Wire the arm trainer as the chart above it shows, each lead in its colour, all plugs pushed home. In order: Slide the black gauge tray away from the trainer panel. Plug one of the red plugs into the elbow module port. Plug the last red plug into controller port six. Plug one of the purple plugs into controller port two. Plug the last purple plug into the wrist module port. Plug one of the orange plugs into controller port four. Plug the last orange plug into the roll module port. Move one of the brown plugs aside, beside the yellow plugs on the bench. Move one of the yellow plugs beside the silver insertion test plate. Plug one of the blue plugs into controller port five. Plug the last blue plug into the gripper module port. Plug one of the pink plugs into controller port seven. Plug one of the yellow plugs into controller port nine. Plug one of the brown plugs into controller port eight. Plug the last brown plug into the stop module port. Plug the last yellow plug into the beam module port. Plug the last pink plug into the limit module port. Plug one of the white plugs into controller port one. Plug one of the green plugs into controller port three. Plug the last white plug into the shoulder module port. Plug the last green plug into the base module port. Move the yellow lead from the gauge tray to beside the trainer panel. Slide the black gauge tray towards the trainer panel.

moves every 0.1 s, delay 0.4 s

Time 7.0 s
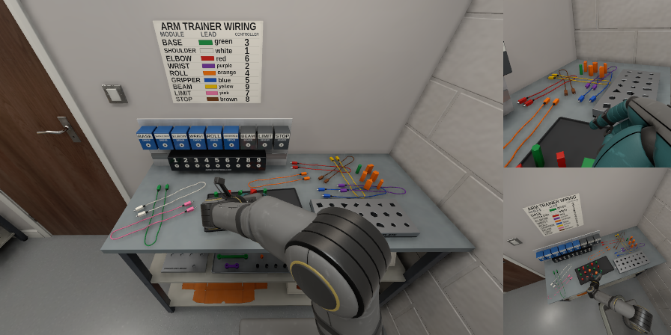C540 R501627363493567574600500510061t513489603i513589604m505537562e523555276

R500542491t500512500i500487500
R500540491t500511500i500488500
R501533493t500512500i500487500
R501520495t500514500i500487500
Rt500512500i500488500
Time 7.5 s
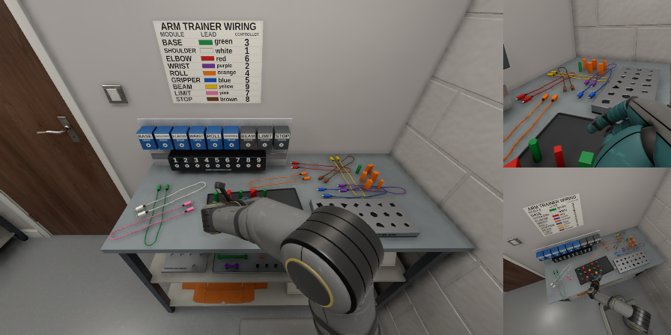C540 R501632362493567574600500510049t513497605i513581605m505537562e522556277

Rt500509500i500495500
Rt500502500i500496500
Rt500503500
Rt500502499i500496499
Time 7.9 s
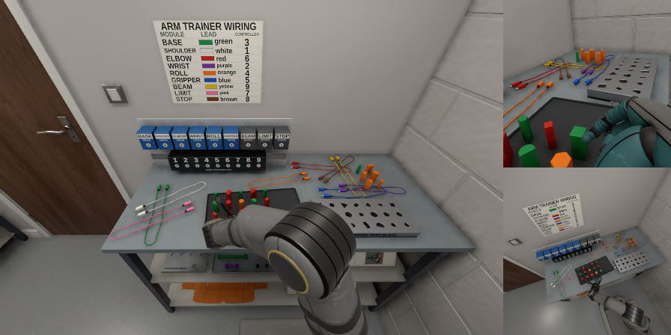C540 R501644359493567574600500510023t513514605i513563605m505537562e517559281

R500502501497501500500t500501499i500498499
R500506501492501499500t500496500i500504500
R499513502484501499500t500492501i500510501
R499519503476501498500t500491501i500510501
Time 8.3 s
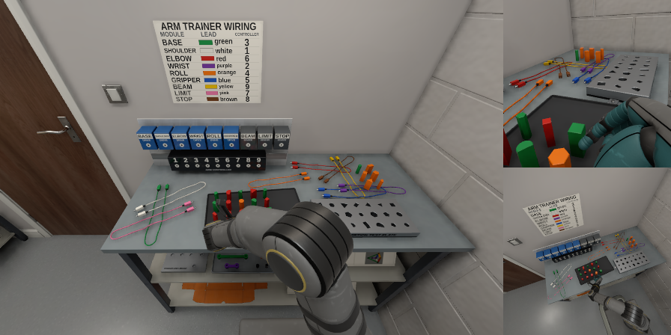C540 R501644359493567574600500510015t513519605i513558605m505537562e517559281

R498524505470501498500t500494500
R498526509468500497500
R498524511470499498500
R499519511476499498500
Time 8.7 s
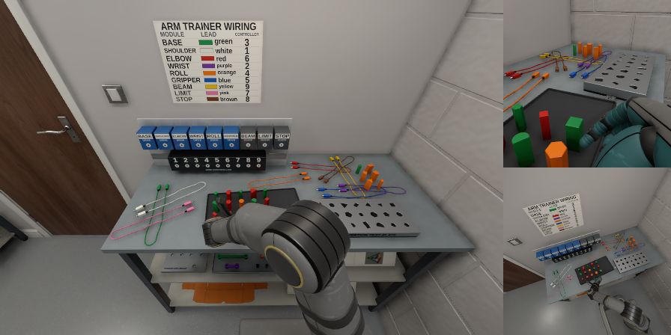C540 R500648359495577564600500509024t513514605i513565606m505537562e517560284

R499512507483499499500
R500506504
hold
hold
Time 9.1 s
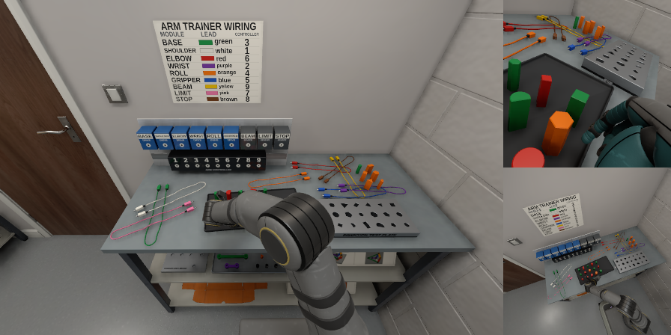C540 R500656361497593538600500508028t513511604i513567606m505537562e516564291

hold
R501506500
R501513500
R501515497
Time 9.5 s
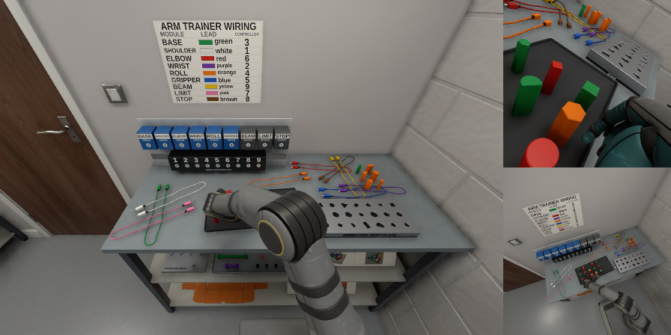C540 R500658362498596527600500509028t513511604i513567606m505537562e516568295

R501511493
R502505488
R502501483
R502501479t498500500i499501500
R501500476
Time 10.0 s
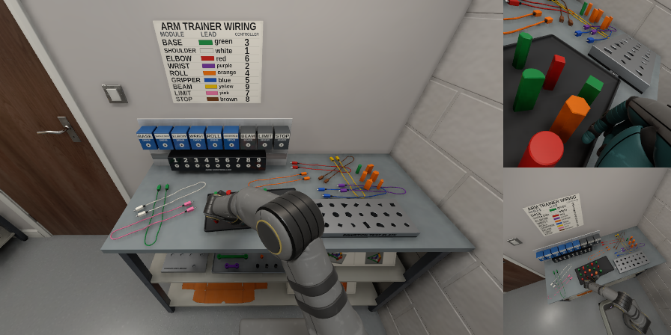C540 R500662362498596527600500509028t513511604i513567606m505537562e515569296

R501500475t496500500
R501500475t495499500i498501499
R501500475
R502500474t494499499i497500499
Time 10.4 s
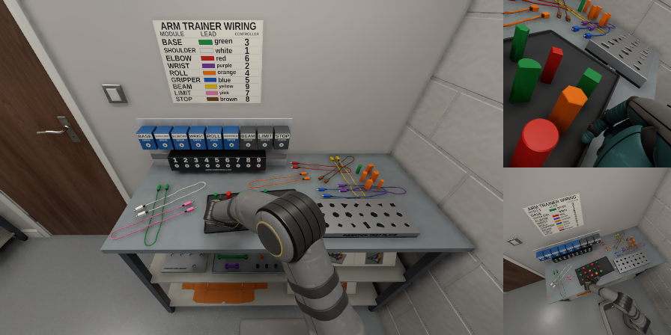C540 R500663357497596528600500509028t516511605i514567606m505537562e515567294

R502500474t494499500
R501500474
R501500475t495499500
R501500475t494499499i499501500
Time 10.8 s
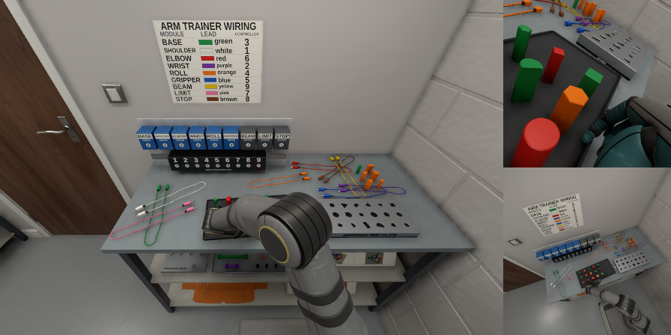C540 R500662350497596528600500509028t515512605i513568605m505537562e516565291

R501500475
R501500475i500501501
R501500475i500500501
R501500476t496498500
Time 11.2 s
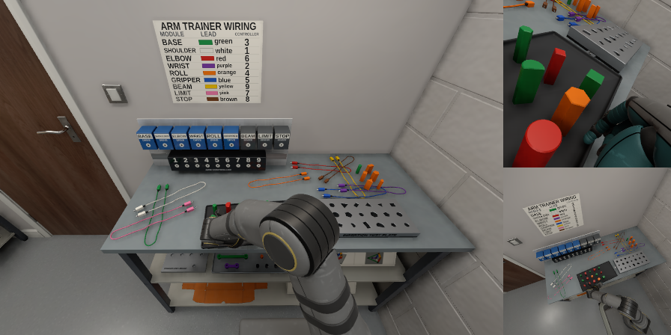C540 R500662342497596528600500509028t513511605i512567605m505537562e517562288

R502500476i501500500
R502501478
R501500484
Ri499500500
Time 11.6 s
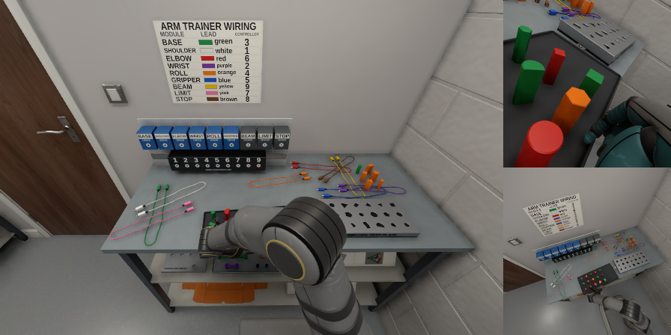C540 R500662335497596528600500509028t512512604i512568606m505537562e517560285

hold
Rt495498500
Ri499500499
hold
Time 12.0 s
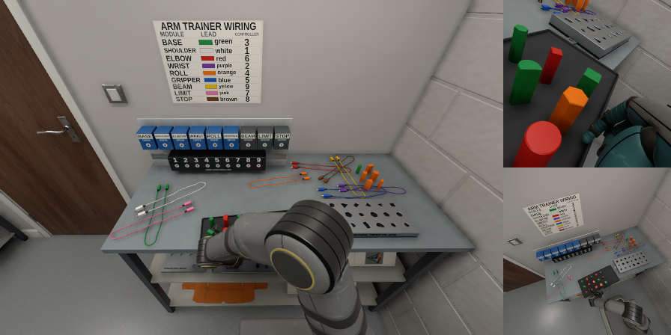C540 R500662328497596528600500509028t513511604i513568606m505537562e518559282

R501495499t498504500i499495500
R500485501501499500500t499505500i499490500
R497472503505495503500t500505500
R493461507512487507500t500505500i500495500
R491459520517480509500t500504500i500497500
R492464539518475508500t500504500
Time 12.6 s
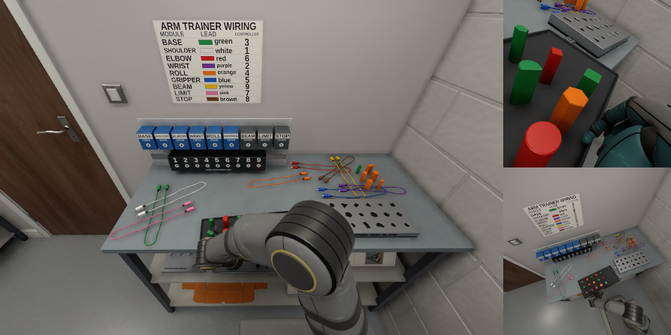C540 R500661328497596528600500509024t512514605i513564605m505537562e519558281

R502475557515473504500t501505499i501493499
R516487568511473500500t501515496i502484495m500500498
R534494569508474497500t500501500i500501500m500500501
R548498565505475494500m500500501
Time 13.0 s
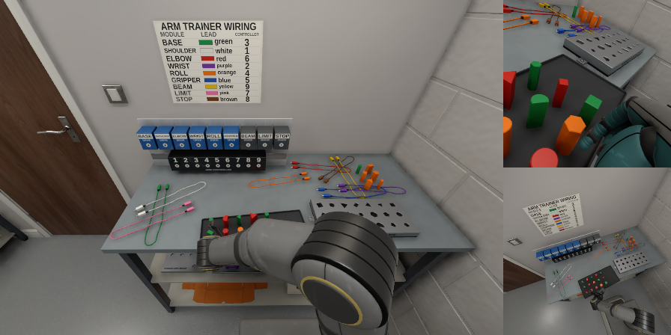C540 R497650332486591538597505524016t512518605i513558605m505536562e524554274

R556499556503476493500m500500501
R558498546501478492500
R553498535500481492500
R544497524500485493500
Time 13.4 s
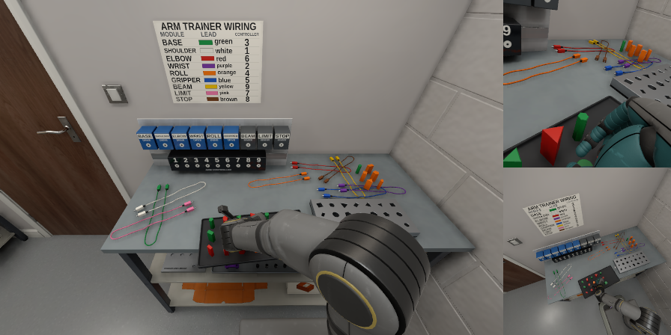C540 R504645355473586543584499555008t513524604i513554605m505536563e530553273

R531498515500490495500
R517498508500494497500
R507499503
hold
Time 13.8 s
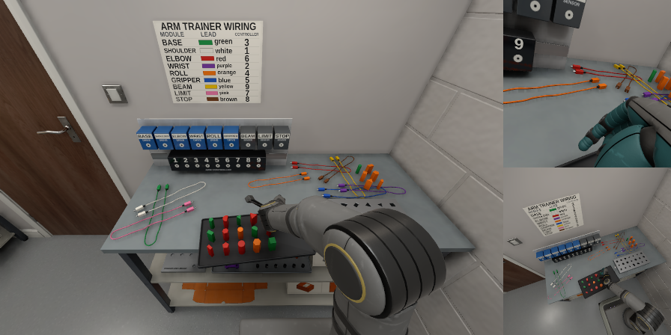C540 R521645368471589536569493572013t512521604i513557605m505537563e534553275

hold
hold
B502498500
B509490500
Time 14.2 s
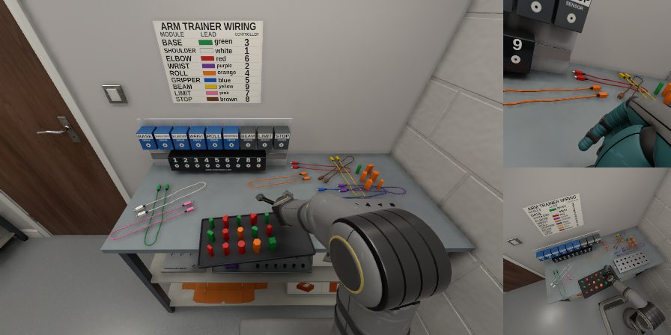C540 R525644370472589535564491576013t512521604i513557605m505537563e535553275

B519480500
B529469500
B537461500
B542455500
B544452500
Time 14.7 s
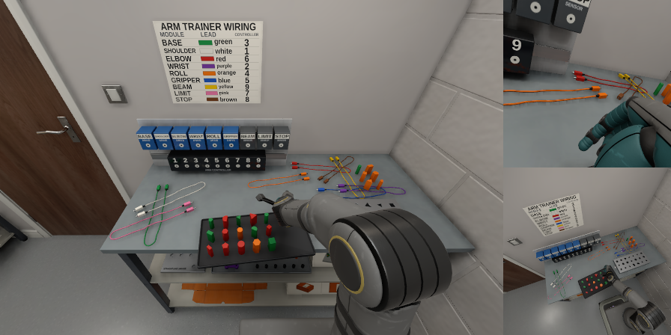C539 R526644370472589535564490576013t512521604i513557605m505537563e537553278

B544453500
B541457500
B535463500
B527471500
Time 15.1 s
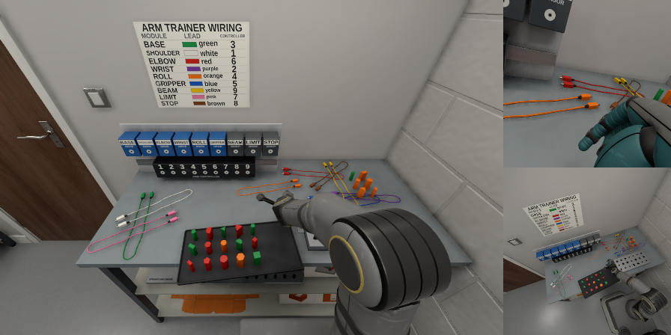C540 R525644370472589535564491576013t512521604i513557605m505537563e535553276

B517482500
hold
hold
hold
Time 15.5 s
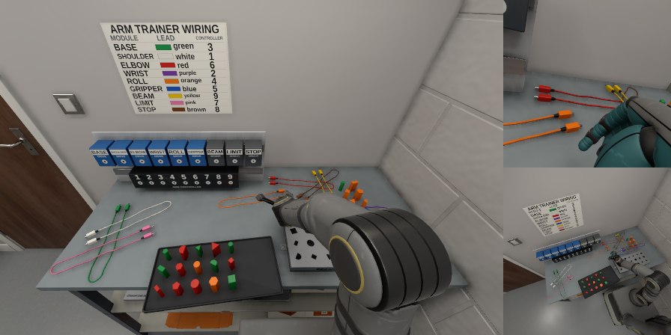C540 R525645369472589535564491576013t512521604i513557605m505537563e536553276

hold
hold
hold
R512498504499496498500
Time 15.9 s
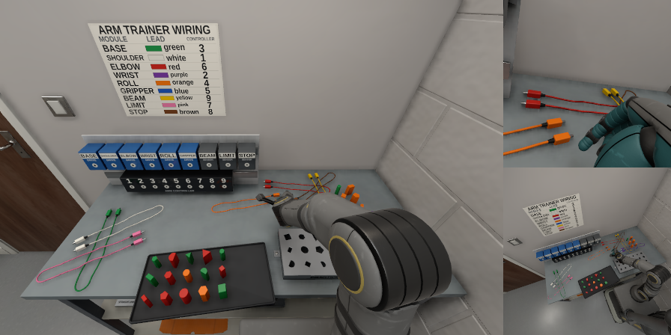C540 R525644370472589535564491576013t512521604i513557605m505537563e535553275

R525496508498491495500
R545491511497483489500
R560488512495477485500
R572483509492473480500
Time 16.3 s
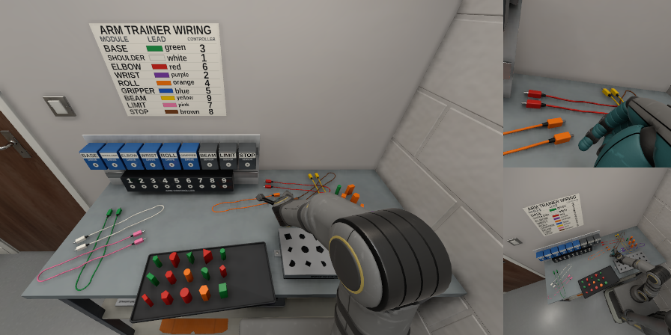C540 R525644370472589535564491576013t512521604i513557605m505537563e535553275

R580480505490472476500
R583477501488473473500
R583475499487476473500
R578475497487481474500
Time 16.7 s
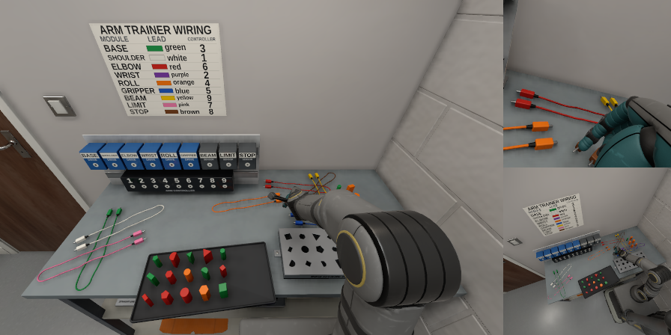C540 R539642373477594526547487587013t512521604i513557605m505537563e539553276

R571477497488487477500
R557482497491492482500
R543486498493496487500
R525492499
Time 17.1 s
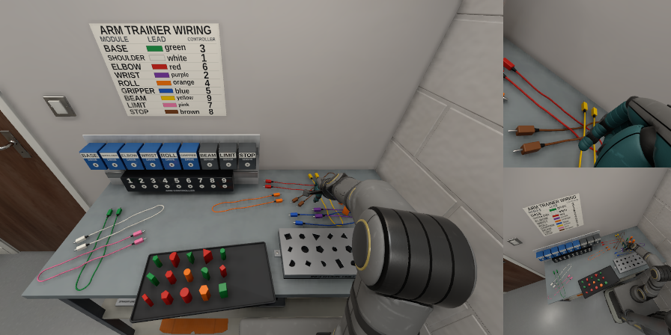C540 R566634373500600509516491598013t512521604i513557605m505537563e542554277

hold
hold
R501500500
hold
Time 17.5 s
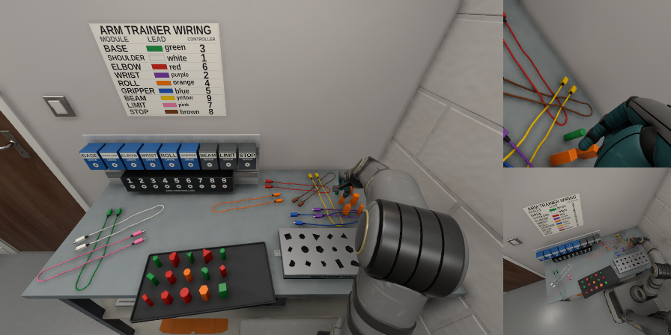C540 R585629371519598500505499600013t512521604i513557605m505537563e544555280

hold
R492504507500500505500
R483509516501500510500
R471517528501501519500e502511525
R461523537501501525500
R452528544502501531500
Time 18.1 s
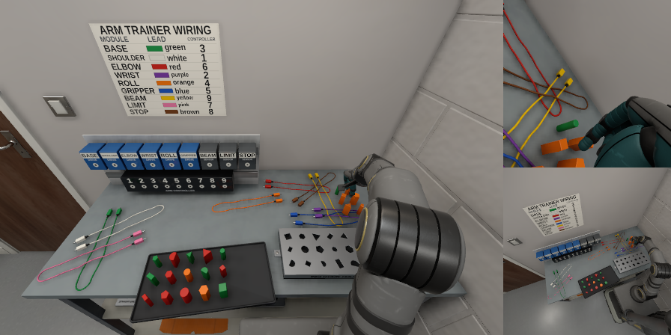C540 R587628371520598499505500600013t512521604i513557605m505537563e544555280

R447532549502501534500
R444533551503501536500
R443535552503501536500
R442535552503502537500
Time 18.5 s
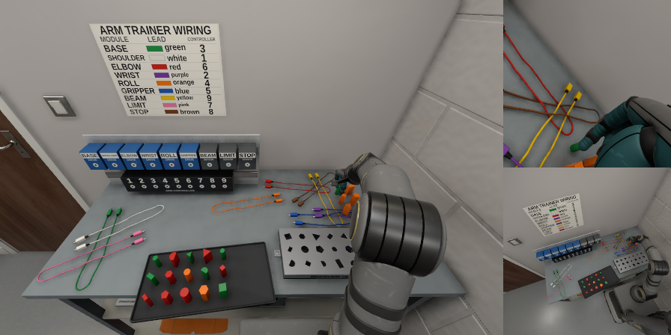C540 R579632378504600499506500600013t512521604i513557605m505537563e545558287

R443535551503502537500
R446533549503502535500
R451530544503502532500
R461524535503502526500
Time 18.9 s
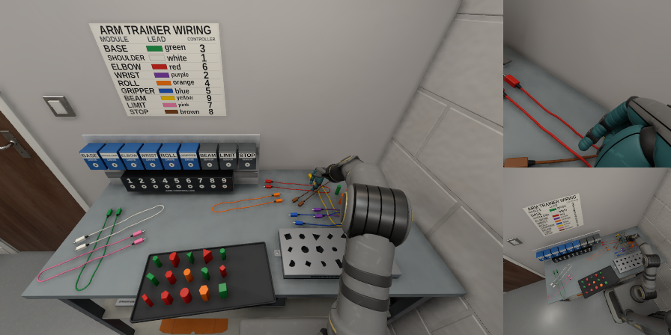C540 R560643394467594501507501600013t512521604i513557605m505537563e550568301

R471518526503501519500
R483511516502501512500
hold
hold
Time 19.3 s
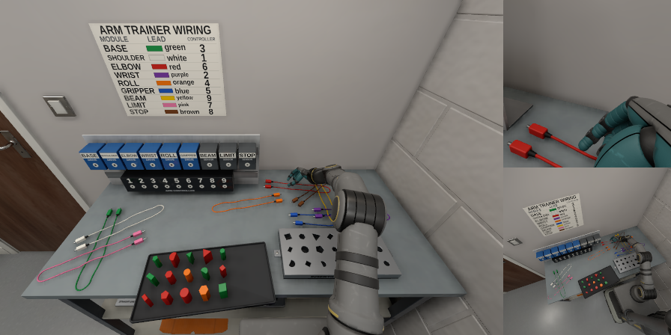C540 R541653410433575504508501600013t512521604i513557605m505537563e555586314

hold
hold
R490503497
R480506494
